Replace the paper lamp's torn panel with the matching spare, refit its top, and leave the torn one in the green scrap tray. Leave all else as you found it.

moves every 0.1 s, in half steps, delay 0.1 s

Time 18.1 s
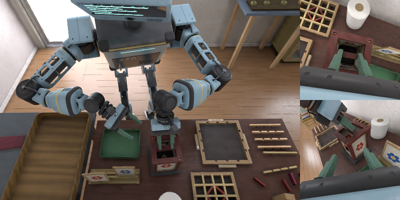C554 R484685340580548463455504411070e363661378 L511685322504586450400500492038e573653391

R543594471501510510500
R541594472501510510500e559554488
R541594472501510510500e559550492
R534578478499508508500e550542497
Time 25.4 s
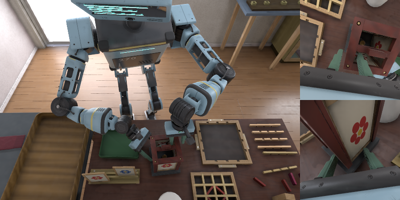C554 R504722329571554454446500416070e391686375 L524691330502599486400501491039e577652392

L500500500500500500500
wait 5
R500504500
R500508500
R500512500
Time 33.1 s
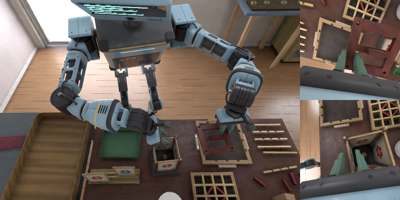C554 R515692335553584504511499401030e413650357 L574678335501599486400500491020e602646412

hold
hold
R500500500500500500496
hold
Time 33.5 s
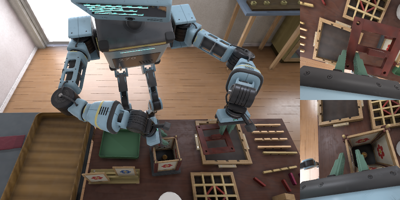C554 R515694335553584504510498401030e413651358 L574678335501599486400500491020e602646412

R500500500500500500496
hold
R500500500500500500496
hold
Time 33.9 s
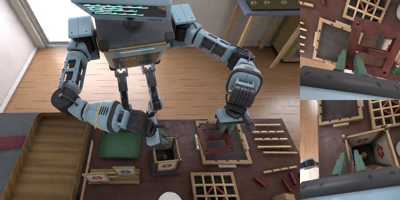C554 R515694335553584504510498401022e413651358 L574678335501599486400500491020e602646412

R500500500500500500496
hold
R500500500500500500496
hold
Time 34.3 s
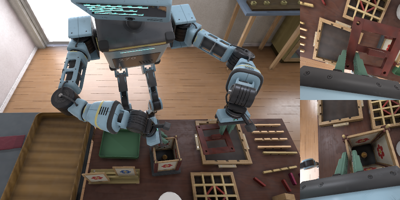C554 R515694335553584504510498401014e413651358 L574678335501599486400500491020e602646412

R500500500500500500497
hold
R500500500500500500497
hold
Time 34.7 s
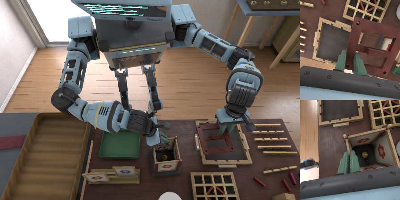C554 R515694335553584504510499401005e413651358 L574678335501599486400500491020e602646412

hold
R500500500500500500506
hold
hold
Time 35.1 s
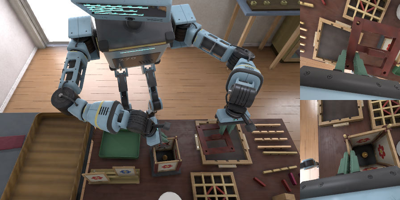C554 R515694335553584504511499401004e413651358 L574678335501599486400500491020e602646412

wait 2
R500488500
R498472500
R498450500
R498434500
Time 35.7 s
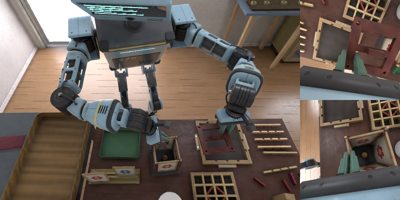C554 R515690335553584504511499401004e412650357 L574678335501599486400500491020e602646412

R498424502
R498422502
R498418502
R498418500
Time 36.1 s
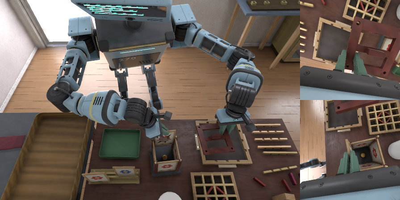C554 R514674335553584504510498401004e413642357 L574678335501599486400500491020e602646412

R498420502
R498426502
R498444500
R500464500
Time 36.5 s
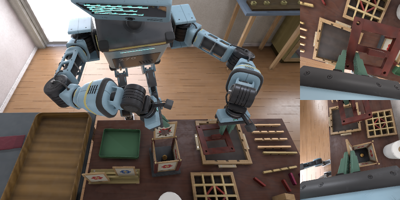C554 R514658335553584504510498401004e414633357 L574678335501599486400500491020e602646412

R500484500
R500494500
hold
R500500500
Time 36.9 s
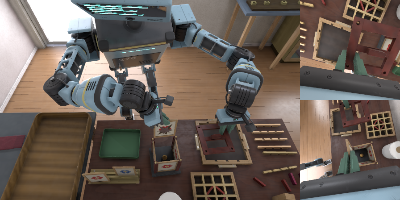C554 R514654335553585504510498401004e415631357 L574678335501599486400500491020e602646412

R496502502500498500500
R478502518498492498500
R458500539493486495500e442506502
R441504550491480491500e418512507
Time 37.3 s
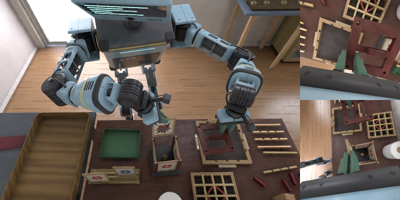C554 R511655338554584505514497401004e413631357 L574679335501599486400500491020e602646412

R433510553489474491500e415524511
R436520543489470489500
R441528530489468489500
R447538516489468489500
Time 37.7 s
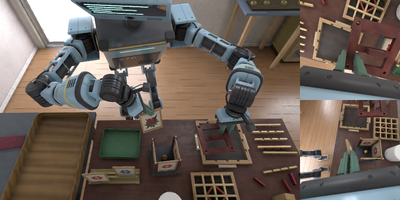C554 R497657348559580509532487406004e395636359 L574678335501599486400500491020e602645412

R454542505487466487500
R458546498485466488500
R457548494485466488500
R457548494487466487500
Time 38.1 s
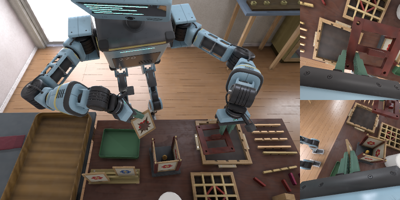C554 R487667349563576516552473419004e384646363 L574678335501599486400500491020e602646412

R457548494487468487500
R457548494485468490500
R457548494485466490500
R457550494485466488500
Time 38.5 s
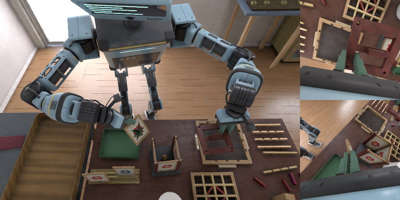C554 R478677348565572524567460437004e376654368 L574678335501599486400500491020e602646412

R457550494485466488500
R457548494485466488500
R455548497485466488500
R457548496487468487500e485518514
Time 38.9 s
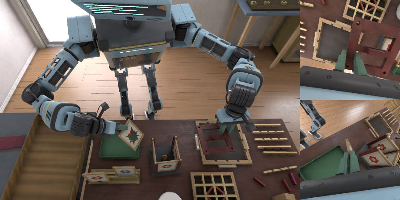C554 R469687346565569533576448461004e372661373 L574678335501599486400500491020e602646412

R461550496487470489500e489516511
R472552497489478493500e497518508
R482550498494486497500e499518508
R490542499498492498500
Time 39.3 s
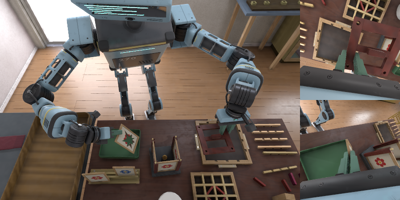C554 R461698346563567539577440480004e369665375 L574678335501599486400500491020e602646412

R498532498498496498520
R500518500
hold
hold
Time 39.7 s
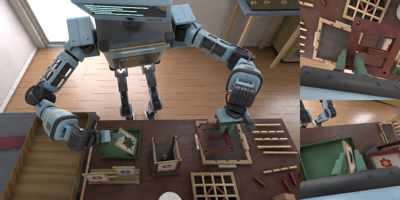C554 R461704346562567540577439483024e370668376 L574678335501599486400500491020e602646412

R500500500500502500540
R500502500500502500540
R496506500500500500540
R494514501500500500540
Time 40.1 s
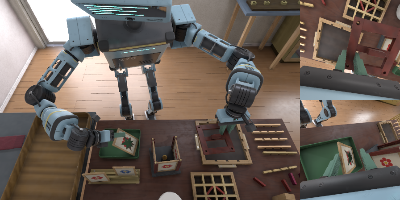C554 R461704346563567539577439482060e370668377 L574678335501599486400500491020e602646412

R490520503500500500533
R488522503
R488522503
R490524503
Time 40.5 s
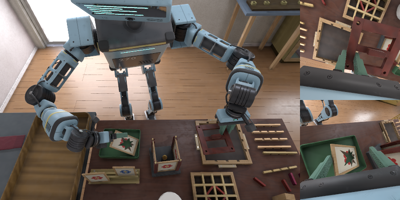C554 R458708346563567540577439483100e369669378 L574678335501599486400500491020e602646412

R490524503
R488524501
R488522501
R490518501
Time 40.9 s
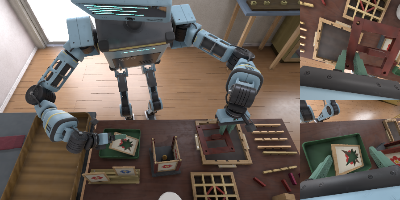C554 R456714347563567540577439483100e368671379 L574678335501599486400500491020e602646412

R494512501
R498506500
hold
hold
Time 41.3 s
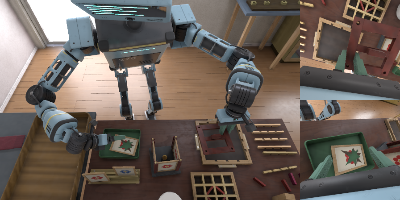C554 R455716347563567540577439482100e367672380 L574678335501599486400500491020e602646412

R496488498
R491474495
R487460487502502502500
R484454484504506504496
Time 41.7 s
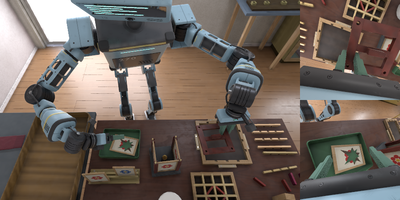C554 R454713346563567539577439483100e366671380 L574678335501599486400500491020e602646412

R486454477507516505500
R489458473509522507496
R493464469513528511500
R494466466513530513496e497474492
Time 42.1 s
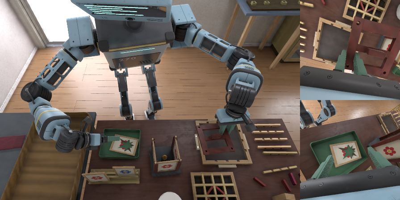C554 R451703341564568535577444469092e365667379 L574678335501599486400500491020e602646412

R494468466513532511500e497474492
R492470465513532511496
R492472465513532513500
R494472462513532513496
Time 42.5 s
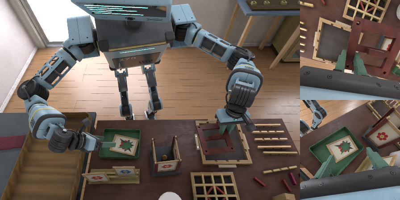C554 R450697334565570528572454449084e364662378 L574678335501599486400500491020e602646412

R494474462513532511500
R492476463513532511496
R492478461513530511500
R492480459513530513496
